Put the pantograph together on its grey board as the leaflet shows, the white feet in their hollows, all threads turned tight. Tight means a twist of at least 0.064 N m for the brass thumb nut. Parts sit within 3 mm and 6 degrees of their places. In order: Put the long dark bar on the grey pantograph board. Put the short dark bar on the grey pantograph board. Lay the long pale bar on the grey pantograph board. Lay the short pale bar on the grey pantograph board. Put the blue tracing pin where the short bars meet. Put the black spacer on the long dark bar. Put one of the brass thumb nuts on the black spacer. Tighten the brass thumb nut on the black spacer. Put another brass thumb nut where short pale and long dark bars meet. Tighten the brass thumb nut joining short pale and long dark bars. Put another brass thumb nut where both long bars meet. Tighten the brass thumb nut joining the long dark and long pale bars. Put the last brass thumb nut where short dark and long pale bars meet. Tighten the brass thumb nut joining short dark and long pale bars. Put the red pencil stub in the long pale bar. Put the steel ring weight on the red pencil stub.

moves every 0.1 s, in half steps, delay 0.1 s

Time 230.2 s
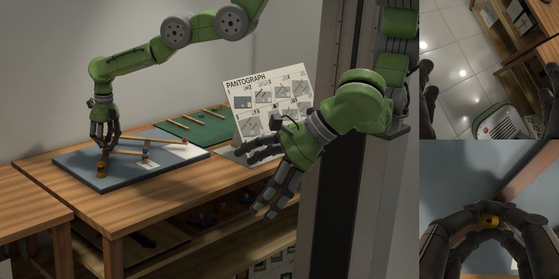C522 R416685691500600500572500570000t519493648i518502644m482505647r482498644e479584666 L520621497433573513484469594126t518574647i518426647m482426647r482574647e594602554

Rt499491499i500513502m500510499r500487502
Rt500489500i500516503m500512500r500485503
Rt500489502i500516504m500513502r500485504
hold
R502498500t500499500i500503501m500503500r500497501
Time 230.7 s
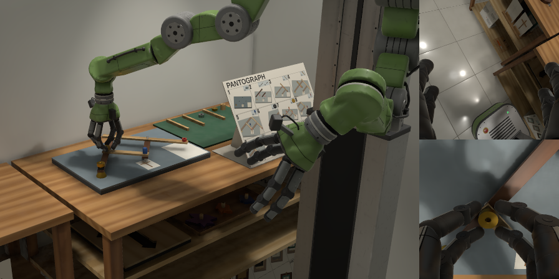C522 R416685691500600500573500568016t518483647i518516646m482516647r482484646e479584666 L520621497433573513484469594126t518574647i518426647m482426647r482574647e594602554

R502498500500498500500
R502496500500484500500
R504496500500466500500
R504496500500436500500
R502498500500412500500
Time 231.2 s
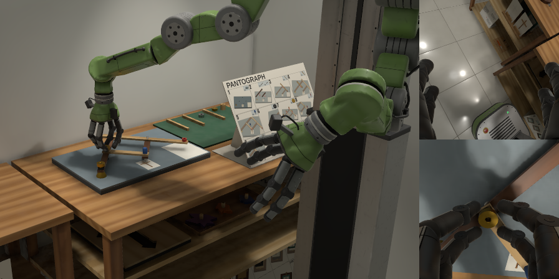C522 R416685691500600500558500581018t518483647i518517647m482517646r482483647e479585666 L520621497433573513484469594126t518574647i518426647m482426647r482574647e594602554

R502498500500402500500
R502498500500398500500
R502498500500398500500
R504498500500398500500
R504498500500398500500
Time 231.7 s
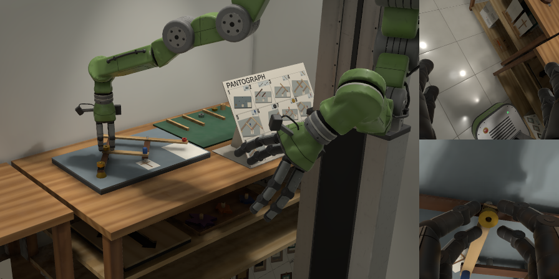C522 R416685691500600500469500595018t518483647i518517647m482517646r482483647e480587666 L520621497433573513484469594126t518574647i518426647m482426647r482574647e594602554

R502498500500398500500
R502498500500398500500
R502498500500400500500
R504498500500398500500
R502496500500398500500
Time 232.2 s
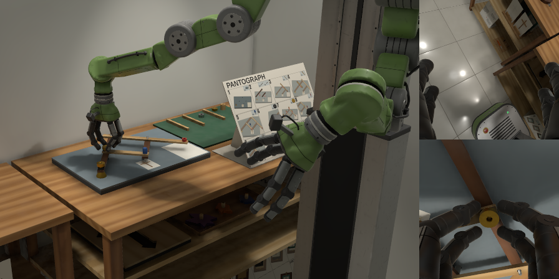C522 R416685691500600500404500528018t518483647i518517647m482517646r482483647e481590665 L520621497433573513484469594126t518574647i518426647m482426647r482574647e594602554

R504498500500398500500
R502496500500400500500
R502498500500400500500
R502498500500398500500
R502498500500398500500
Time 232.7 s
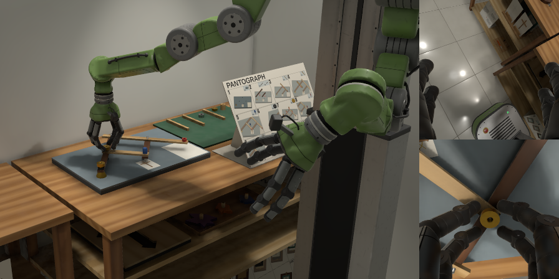C522 R416685691500600500422500437018t518483647i518517647m482518646r482483647e483593665 L520621497433573513484469594126t518574647i518426647m482426647r482574647e594602554

R502498500500398500500
R502496500500398500500
R504498500500400500500
R504500500500398500500
R502498500500398500500
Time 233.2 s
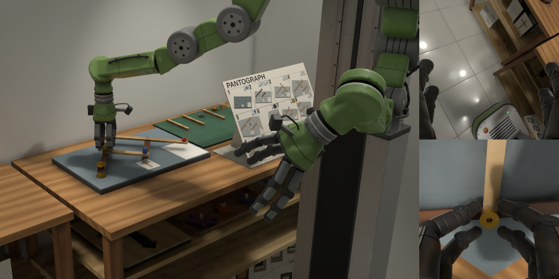C522 R416685691500600500508500400018t518483647i518517647m482518646r482483647e483595664 L520621497433573513484469594126t518574647i518426647m482426647r482574647e594602554

R502498500500398500500
R502498500500402500500
R502498500500420500500
R502496500500442502500
R502496500500470502500
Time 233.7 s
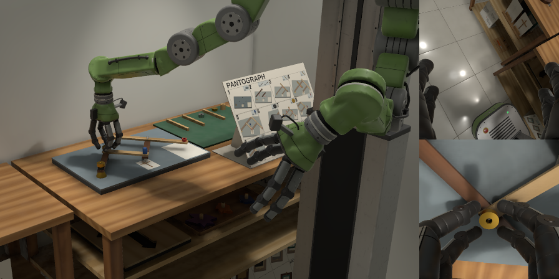C522 R416685691500600500580500441018t518483647i518517647m482518646r482483647e483596664 L520621497433573513484469594126t518574647i518426647m482426647r482574647e594602554

R504498500500490500500
hold
hold
R502500500
R502502500t500503500i500497500m500498500r500503500
Rt500505500i500495500m500496500r500506500
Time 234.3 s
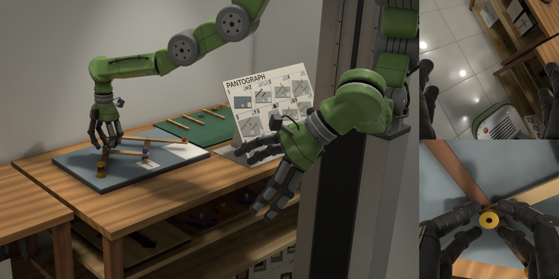C522 R416685691500600500585500448018t518483647i518517647m482518646r482483647e484596664 L520621497433573513484469594126t518574647i518426647m482426647r482574647e594602554

Rt500505500i500495500m500496500
Rt500505500i500494500m500496500r500506500
Rt500505500i500494500m500496500r500506500
Rt500505500i500494500m500496500r500506500
Rt500505500i500494500m500496500r500506500
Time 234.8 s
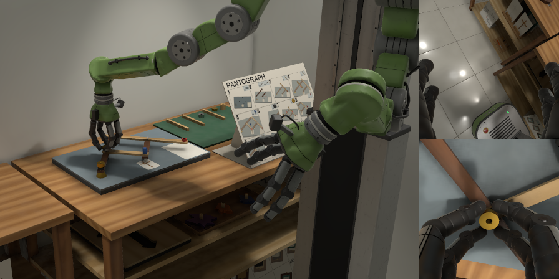C522 R416686691500600500585500448004t518490647i518511647m482513646r482490647e484596664 L520621497433573513484469594126t518574647i518426647m482426647r482574647e594602554

Rt500504500m500495500
R502498500500504500500i500496499
R502498500500524500500m500495500
R504498500500548500500t500506497i500490496m500493497r500509496
R504498500500576500500t500514493i500479489m500482491r500520489
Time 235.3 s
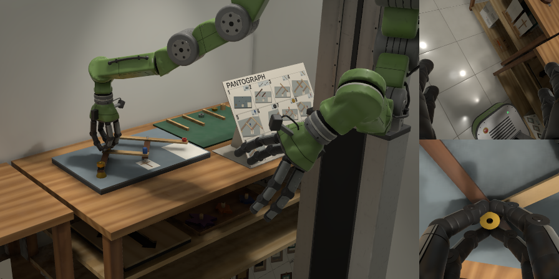C522 R416686691500600500581500441000t518494647i518507648m482508647r482494648e483596664 L520621497433573513484469594126t518574647i518426647m482426647r482574647e594602554

R502498500500598500500t500520489i500472483m500475485r500527483
R502496500500606500500t500523487i500468479m500470481r500531479
R502496500500608502500t500525485i500465476m500468478r500533477
R502496500500610502500t500525484i500464475m500467477r500534476
R504498500500610500500
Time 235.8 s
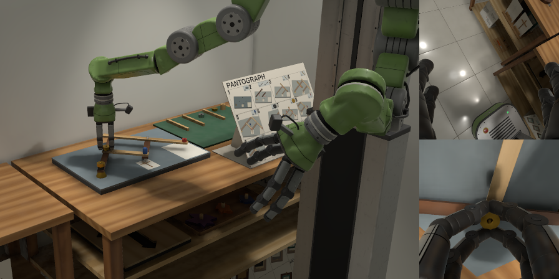C522 R416686691500600500506500400000t518496646i518505647m482506646r482497646e483594664 L519621497433573513484469594126t518574647i518426647m482426647r482574647e594602554

R502498500500610500500m500469479
R502496500500608500500
R502496500500608500500
R502498500500608500500
R502496500500608500500
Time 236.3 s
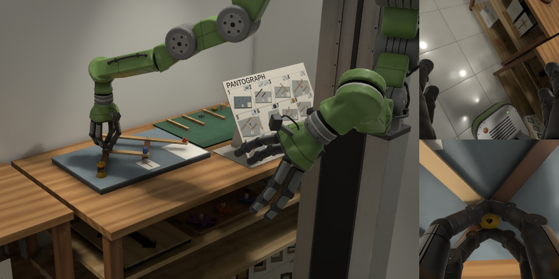C522 R416686691500600500417500444000t519497646i518503646m482504645r482497646e482592665 L520621497433573513484469594126t518574647i518426647m482426647r482574647e594602554

R504496500500608500500e502500500
R504496500500610502500e506508498
R504498500500610502500
R502498500500610500500r500534475
R502498500500610500500e500504500 Le500498500
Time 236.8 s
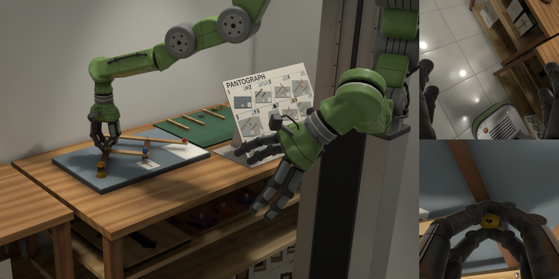C522 R416686691500600500409500542000t519497645i518503646m482504644r482496647e482591665 L520621497433573513484469594126t518574647i518426647m482426647r482574647e594603554

R502496500500610502500
R504498500500608500500
R502496500500610500500
R502496500500610502500
R504498500500608502500
